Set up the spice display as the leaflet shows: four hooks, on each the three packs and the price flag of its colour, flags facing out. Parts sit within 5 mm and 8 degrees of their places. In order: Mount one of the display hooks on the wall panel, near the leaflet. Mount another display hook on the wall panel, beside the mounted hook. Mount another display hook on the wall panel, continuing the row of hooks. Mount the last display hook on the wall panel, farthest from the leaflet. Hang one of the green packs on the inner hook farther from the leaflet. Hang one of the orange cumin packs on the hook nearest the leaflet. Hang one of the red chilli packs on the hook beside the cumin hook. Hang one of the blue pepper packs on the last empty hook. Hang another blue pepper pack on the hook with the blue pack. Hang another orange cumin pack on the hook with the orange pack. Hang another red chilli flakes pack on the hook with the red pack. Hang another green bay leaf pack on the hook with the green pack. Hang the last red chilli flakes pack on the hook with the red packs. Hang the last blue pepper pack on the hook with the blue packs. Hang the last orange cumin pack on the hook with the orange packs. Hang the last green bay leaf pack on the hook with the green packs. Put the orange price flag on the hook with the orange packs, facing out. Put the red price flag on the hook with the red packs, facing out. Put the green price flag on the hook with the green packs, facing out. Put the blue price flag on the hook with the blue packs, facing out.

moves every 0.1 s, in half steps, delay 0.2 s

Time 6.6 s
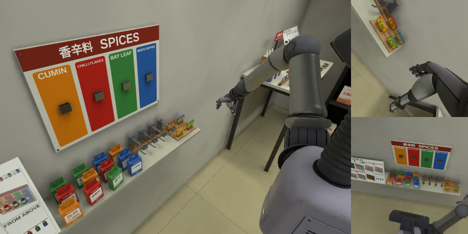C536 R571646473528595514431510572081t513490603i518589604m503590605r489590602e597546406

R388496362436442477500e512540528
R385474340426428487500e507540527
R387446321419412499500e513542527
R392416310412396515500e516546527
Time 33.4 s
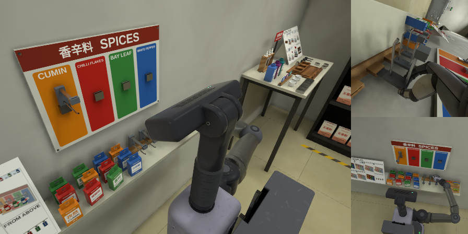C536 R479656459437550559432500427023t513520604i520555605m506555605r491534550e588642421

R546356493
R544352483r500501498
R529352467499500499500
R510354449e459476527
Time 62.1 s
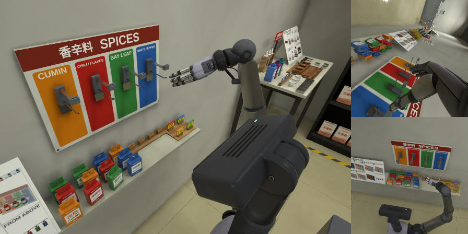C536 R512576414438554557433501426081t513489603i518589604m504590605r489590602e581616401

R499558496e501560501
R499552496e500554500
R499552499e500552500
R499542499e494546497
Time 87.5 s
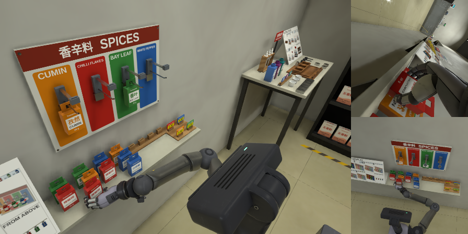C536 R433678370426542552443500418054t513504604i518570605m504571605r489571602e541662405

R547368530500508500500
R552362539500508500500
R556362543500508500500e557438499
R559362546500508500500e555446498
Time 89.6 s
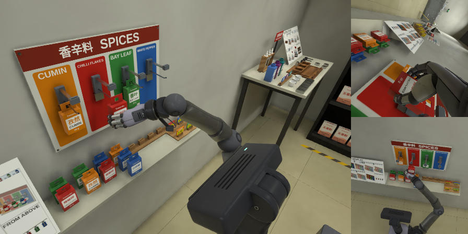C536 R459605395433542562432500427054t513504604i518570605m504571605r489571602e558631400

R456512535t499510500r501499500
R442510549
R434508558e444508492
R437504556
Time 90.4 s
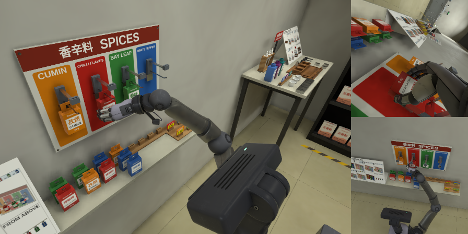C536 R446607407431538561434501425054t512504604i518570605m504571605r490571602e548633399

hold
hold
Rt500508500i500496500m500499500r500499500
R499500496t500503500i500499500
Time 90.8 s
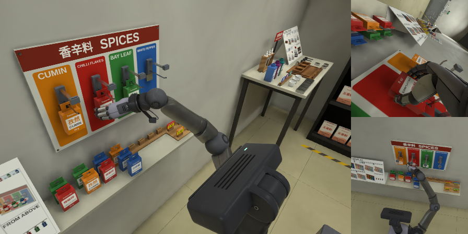C536 R444608409431538561434501425054t512504604i518570605m504571605r490571602e546634399

Rt500499500i500501500m500501500r500501500
R504502493t500498500i500502500m500502500r500502500
R521506481t500497500i500503500m500504500r500504500
R537514466t500496500i500504500m500505500r500505500
R554540458500502500500t500489500i500513500m500513500r500511500
R561572457499504499500t500492500r500510500e575536534
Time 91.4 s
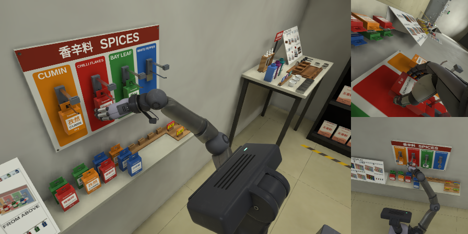C536 R444608408431538561434501425059t512502604i518573605m504573605r490573602e547634399

R562604464499506499500r500509500e584554537
R559626470499506499500
R556636475499506499500
R553642478497506497500
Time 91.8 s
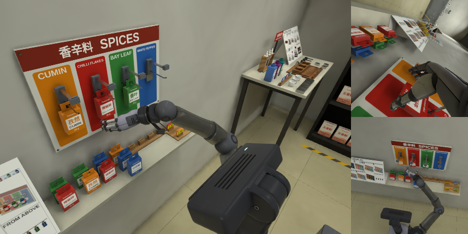C536 R453617402432538563432501426080t512492604i518585605m504585606r490585603e558638404

R553642478497506497500e577560513
R553644478497506497500e573562508
R559640472
R563634468499504499500
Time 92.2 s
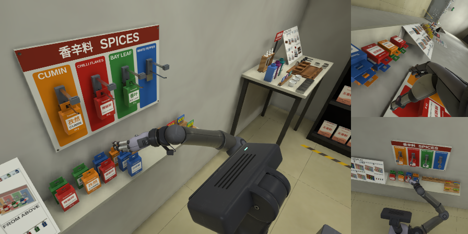C536 R462639399435539565430500429081t512493604i518586605m504586605r490587603e571647408

R561626468499504499500
R551614472497504500500
R527596488
R506574503499502499500
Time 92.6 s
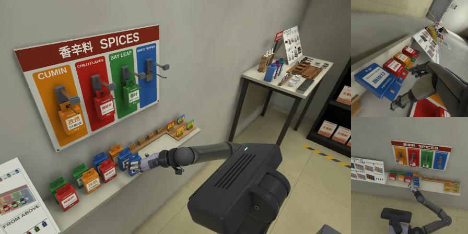C536 R471661395437540566428500431081t512493604i518586605m504586605r490587603e583656407

R495546510
hold
R497510503
hold
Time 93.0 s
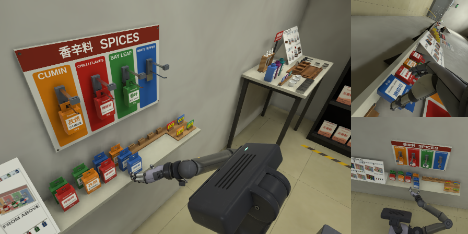C536 R474674395438541567427500432081t512493604i518586605m504586605r490587603e587661407

hold
hold
R485506514t501505500i500496500m500496500r500497499
R471512527t501506500
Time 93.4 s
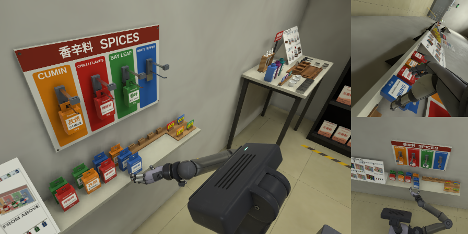C536 R474675395438541567427500432081t512493604i518586605m504586605r490587603e587662407

R462520538i500496500m500495500r500496500
R460524540t500505500i500496500m500495500r500495500
R466522534t500506500i500496500m500495500r500494500
R474516527t500506500i500496500m500495500r500495500e480512505
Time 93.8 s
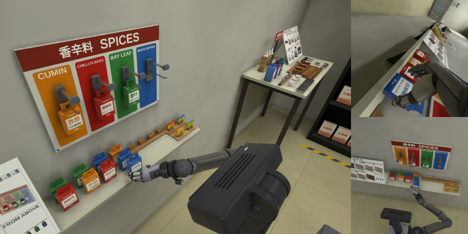C536 R470677399438541567427500432070t513499604i518581606m504581605r490583602e585662408

R484510515t500506500i500496500m500495500r500495500
Rt500505500i500496500m499495500r500495500
Rt500505500i500496500m499495500r500495500
Rt500500501i500496500m499500500r500495500
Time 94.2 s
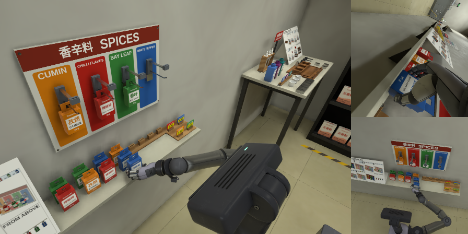C536 R466680404438541567427500432057t513505604i518575606m504575605r490576602e581663408

Rt500502500i499500500m501500500r500495500
Rt500508500i500499500m501499500r499500500
Rt500511499i500497500m500497499r500499500
hold
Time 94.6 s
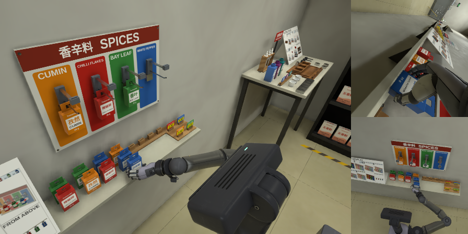C536 R466680404438541567427500432056t513505605i517573606m503574605r490572602e581664408

Ri500495500
R499498499m500497500
R499494499
R506476500
R514452503
R529422517500498500500
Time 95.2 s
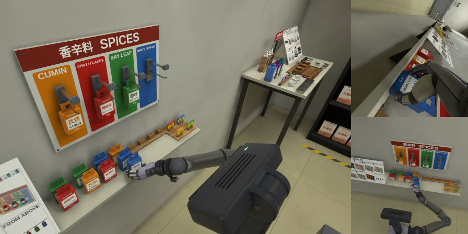C536 R466680404438541567427500432054t513507604i517573605m503573605r490573602e581664408

R543400531
R554386543500496500500
R560380550
R565378555500496500500
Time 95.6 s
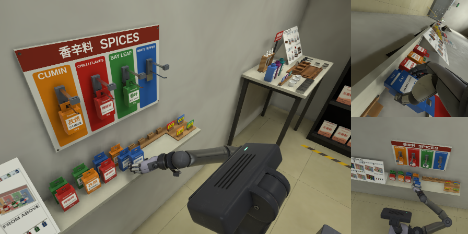C536 R469670406438541567427500432054t513507604i517573605m503573605r490573602e585660407

R566380559
R567382560500496500500
R568384562500494500500e519490491
R570384561e509490495
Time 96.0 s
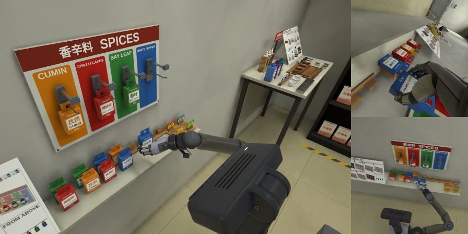C536 R479652415437541566428500431054t513507604i517573605m503573605r490573602e592656404

R570384561499494501500e499488499
R567382558
R563380556500496500500
R556378552
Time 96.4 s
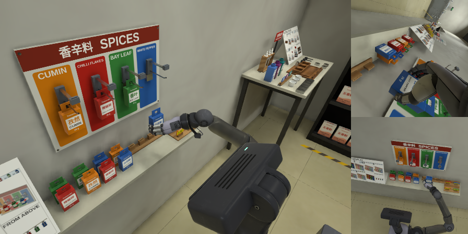C536 R490634425435541564430500429054t513507604i517573605m503573605r490573602e594654403

R548382548500496500500
R528398542
R507420534
R496450523
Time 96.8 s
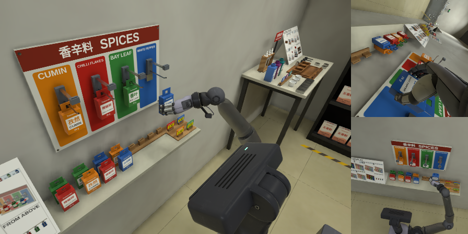C536 R499615434434542562431500427054t513507604i517573605m503573605r490573602e589648404

hold
R497488503
hold
hold
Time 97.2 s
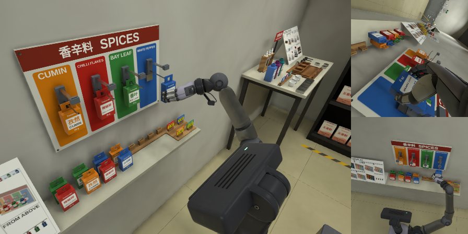C536 R500606439433542562432500427054t513507604i517573605m503573605r490573602e583641404

hold
R487502509506500500500
R475506520508500500500
R461510534
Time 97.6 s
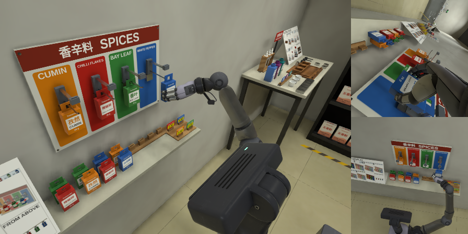C536 R500605439433541562432500427054t513507604i517573605m503573605r490573602e583641404

R450510543
R443508550503500500500
R439504554
R444504549e426484500
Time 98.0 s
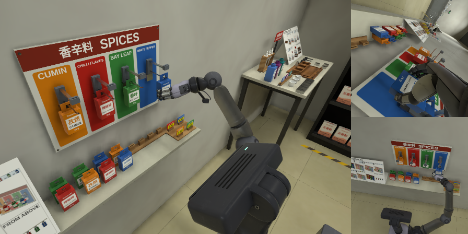C536 R494606444433539563432502427054t513507604i517573605m503573605r490573602e579640404

R453504538
R469504523
R484502512
hold
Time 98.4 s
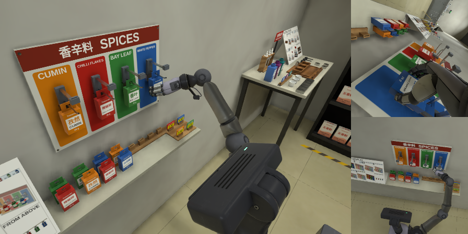C536 R486607452433539563432502426054t513507604i517573605m503573605r490573602e568637404

hold
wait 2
Rt500504500i500498500m501499500r500499500
R500500497t501500500i500499500m500499500r500499500
R502502496t500499500i500502500m500502500r500502500
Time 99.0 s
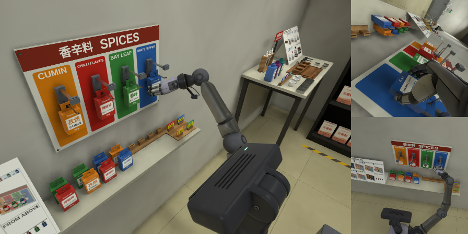C536 R485608453433539563432502427054t513507604i517573605m503573605r490573602e565637404

R504504493t500498500i500503500m500503500r500503500
R518506478t500497500i500504500m500505500r500505500
R530512461t500491500i500508500m500508500r500508500
R535534440499500499500t500488500i500508500m500510500r500511500
R528562427496498498500i500506500r500508500
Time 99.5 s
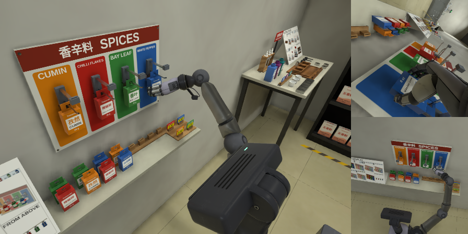C536 R485608453433539563432503427060t513504604i518576605m504576605r489576602e567638404

R509590415494498497500i500503500
R488608410494498497500i500502500
R468612404496498496500
R455612402496498496500
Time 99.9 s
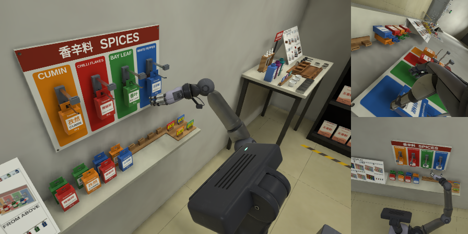C536 R490616443433540563432502427081t513492604i518585605m503586605r489586602e580645406

R447610402496498496500e523534501
R444608402494498497500
R443608403
R444608405496498498500
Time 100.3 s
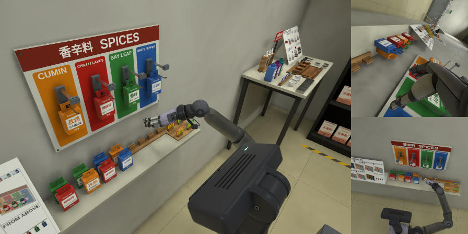C536 R484634429434543562432502427081t513492604i518586605m504586605r489586602e588652405

R445610406496498498500
R444610410494498497500
R444612419
R443608433496498496500e456518514
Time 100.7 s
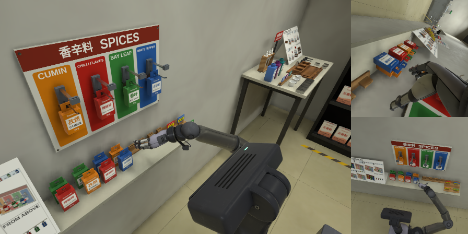C536 R475651414435545561432501427081t513492604i518586605m504586605r489586602e588655406

R448594458e456524514
R455574484499498499500
R470546497
hold
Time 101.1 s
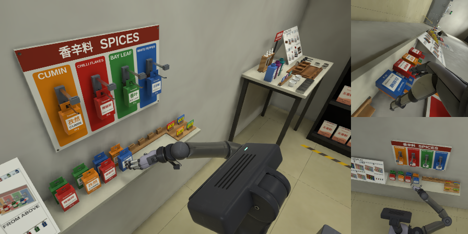C536 R467668403435548559433500426081t513492604i518586605m504586605r489586602e581657408

hold
R497502500
hold
hold
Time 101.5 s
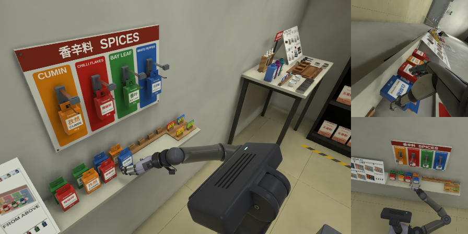C536 R463674403435548559433500426081t513492604i518586605m504586605r489586602e578659409

R487508512t500505500i500497500m500496500r500496500
R474516525499498499500t500506500i500496500m500495500r500495500
R462524533t500506500i500496500m500495500r500495500
R459526535t500505500i500496500m500495500r500495500
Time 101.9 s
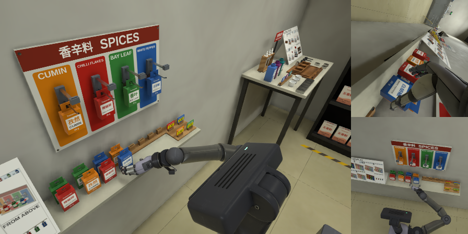C536 R463674404435548559433500426079t513493604i518585606m504585605r489585602e578659409

R465524530t500506500i500495500m500495500r500495500
R472520523t500506500m500495500r500495500
Rt500506500i500496500m500495500r500495500
Rt500506500i500496500m500495500r500495500
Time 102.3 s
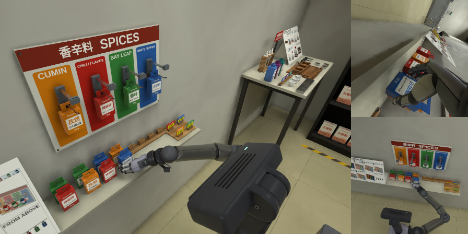C536 R457678409435549558434500425065t513501604i518579606m504579605r489579602e573660410

Rt500505500i500496500m500495500r500495500
Rt499500500i500496500m499500500r500499500
Ri500495500m500501500r500501500
Rt500505500i500499500m500499500r500499500
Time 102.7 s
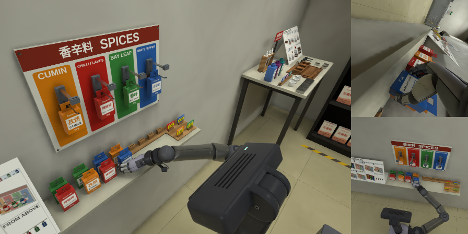C536 R455680411434548558434500425055t513506604i517574605m504574605r489573602e571660410

Rt501511500i500498500m500497500
R499498499t501512500
Rt501510500i500496500m500497500
Ri500495500m500496500
R500496497
R507476499
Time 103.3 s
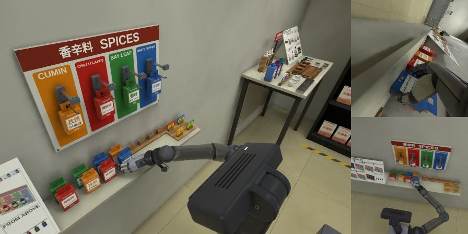C536 R455680411435548558434500425054t513507605i517574605m503574605r489574602e571660410

R517450501
R532418511
R547392522501502501500e537476493
R561380531e546476490
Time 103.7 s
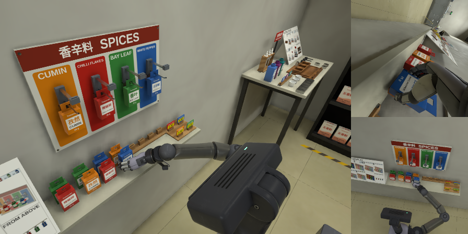C536 R456676411435549558434500425054t513507605i517573605m503573606r489573602e572659410

R572376537500502500500e547480489
R582378538
R589380540
R595384540
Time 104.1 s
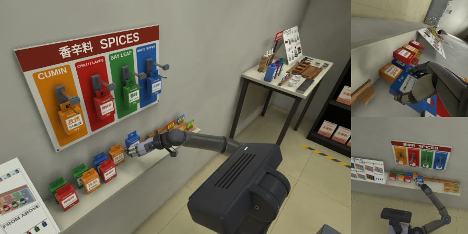C536 R465658417435548559433500426054t513507605i517573605m503573606r489573602e578655408

R596386542
R596386542
R593386542500502500500
R589384546
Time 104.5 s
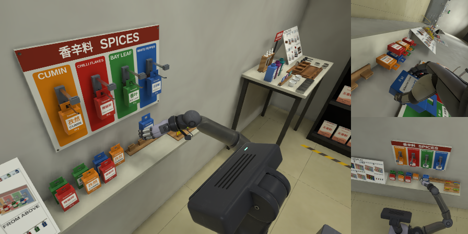C536 R480640423435548559433500426054t513507605i517573605m503573606r489573602e586652406

R585382547t499509499e495472494
R576384549
R565388549
R538402544
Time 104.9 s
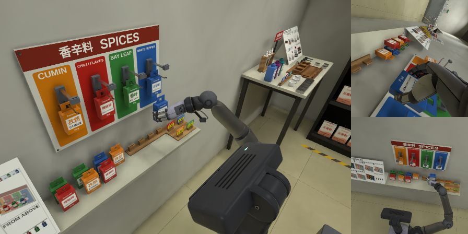C536 R494622431436548559432500426054t513507604i517573605m503573606r489573602e588648404

R514420536
R499450523
hold
R498488504
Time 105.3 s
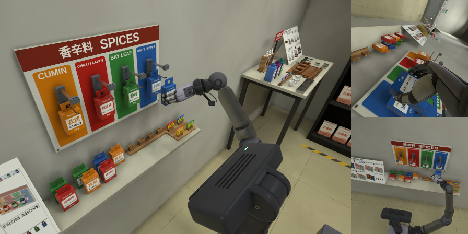C536 R500607438436549559432500426054t513507604i517573605m503573606r489573602e582641404

hold
hold
hold
R487502507503500500500
